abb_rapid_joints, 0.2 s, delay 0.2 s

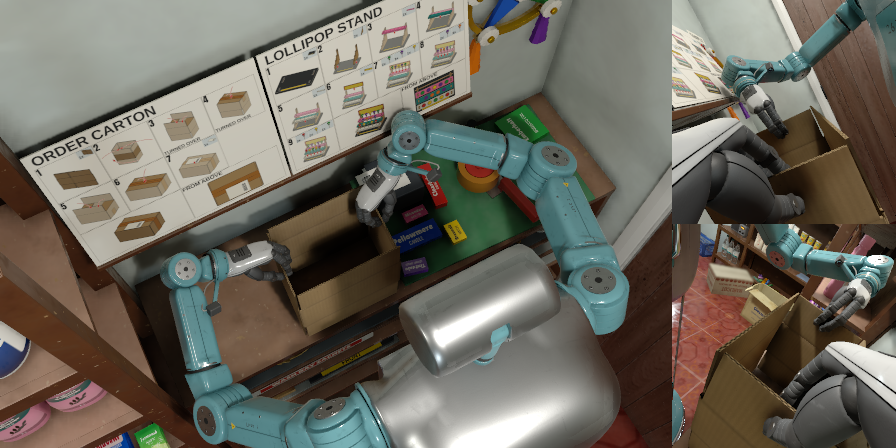R joints 74 25 -67 85 101 -81 -33, 433 -44 247, -21 -5 -98, -5 100 -4, 1, tips 16 37 123, 18 54 122, 4 52 125. L joints 39 35 -17 86 106 -94 -48, 424 188 247, -26 -45 -85, -17 89 -42, 3, tips 14 -36 124, 21 -53 125, 2 -55 125. Torso joints 419. Base. Camera -154 285 1648, 40 -16 -90, -46 -89 -5
T_ROB_R: MoveAbsJ [74.1,25.3,-66.9,85.2,100.7,-80.8,-33.4], vmax, fine, tool0;
T_ROB_R: g_MoveTo 1.0;
T_ROB_R: Set_thumb [15.7,37.0,123.1];
T_ROB_R: Set_index [17.5,53.6,122.1];
T_ROB_R: Set_middle [4.3,52.4,125.3];
T_ROB_L: MoveAbsJ [38.6,35.4,-16.9,86.4,106.4,-94.4,-48.0], vmax, fine, tool0;
T_ROB_L: g_MoveTo 3.1;
T_ROB_L: Set_thumb [14.0,-35.9,124.2];
T_ROB_L: Set_index [20.6,-53.1,125.1];
T_ROB_L: Set_middle [2.3,-54.9,124.9];
Set_torso [418.7];
Set_base [0.0,0.0,0.0];

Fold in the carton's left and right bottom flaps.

T_ROB_R: MoveAbsJ [67.2,30.5,-61.8,96.1,97.5,-67.1,-33.9], vmax, fine, tool0;
T_ROB_R: g_MoveTo 18.5;
T_ROB_R: Set_thumb [15.2,28.2,123.5];
T_ROB_R: Set_index [18.1,66.4,124.1];
T_ROB_R: Set_middle [3.9,64.5,125.2];
T_ROB_L: MoveAbsJ [39.1,35.2,-19.5,98.9,98.1,-89.8,-47.4], vmax, fine, tool0;
T_ROB_L: g_MoveTo 20.4;
T_ROB_L: Set_thumb [14.4,-25.4,123.5];
T_ROB_L: Set_index [20.7,-65.2,125.2];
T_ROB_L: Set_middle [2.9,-65.8,125.0];
Set_base [0.0,0.1,0.0];
